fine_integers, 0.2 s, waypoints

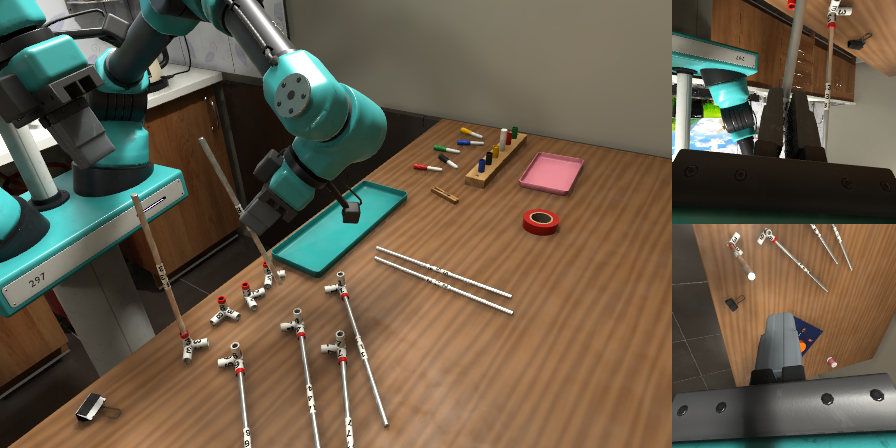R 565 -203 339, 35 8 -93, 93 8 36, 0. L 626 -45 172, -62 -39 -68, 46 -88 9, 7. Camera 1027 -472 533, -44 70 -55, 87 49 -8
56493,-20341,33874,19564,21433,4477,0,62583,-4491,17168,25952,5796,-10942,690

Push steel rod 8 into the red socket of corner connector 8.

56490,-20342,33877,19563,21432,4480,0,59875,-6560,17754,24572,6452,-12842,0
